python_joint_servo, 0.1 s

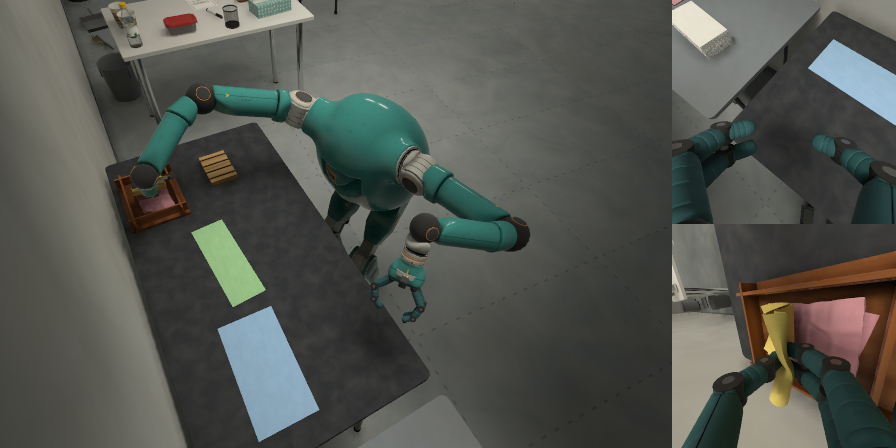R joints 137 67 -125 68 -88 96 134, 582 -492 91, -23 -60 -76, 31 70 -64, 0, tips 0 -7 147, 12 5 147, -12 5 148. L joints 21 95 38 122 -101 88 -41, 498 422 188, 57 12 -82, 20 -98 0, 56, tips 0 37 134, 12 -36 136, -12 -36 136. Torso joints 317. Base. Camera 986 576 1136, -51 -36 -78, -62 79 4
right.servo_j([2.391, 1.169, -2.174, 1.180, -1.534, 1.668, 2.338])
right.gripper.move(0.000)
right.move_thumb(0.000, -0.007, 0.147)
right.move_index(0.012, 0.005, 0.147)
right.move_middle(-0.012, 0.005, 0.148)
left.servo_j([0.366, 1.660, 0.658, 2.121, -1.762, 1.534, -0.716])
left.gripper.move(0.056)
left.move_thumb(0.000, 0.037, 0.134)
left.move_index(0.012, -0.036, 0.136)
left.move_middle(-0.012, -0.036, 0.136)
torso.move(0.317)
base.move(0.000, 0.000, 0.000)

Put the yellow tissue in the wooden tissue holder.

right.servo_j([2.360, 1.164, -2.145, 1.174, -1.503, 1.630, 2.350])
right.move_thumb(0.000, 0.009, 0.139)
right.move_index(0.012, -0.007, 0.142)
right.move_middle(-0.012, -0.010, 0.141)
left.move_thumb(0.000, 0.038, 0.134)
left.move_index(0.012, -0.036, 0.135)
